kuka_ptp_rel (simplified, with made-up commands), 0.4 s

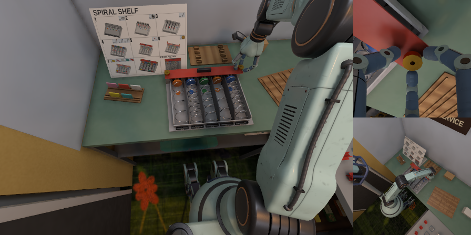R joints 17 30 79 4 61 61, 531 -159 87, -1 0 -100, 18 -98 0, 36, tips 0 -26 147, 22 13 146, -23 13 147. Torso joints 174. Base. Camera 40 205 602, 42 -4 -90, -9 -100 0

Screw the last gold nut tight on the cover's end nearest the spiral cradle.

PTP_REL {A1 0.01, A2 -0.05, A3 0.09, A4 0.06, A5 -0.10, A6 -50.46}
GRIP(35.6)
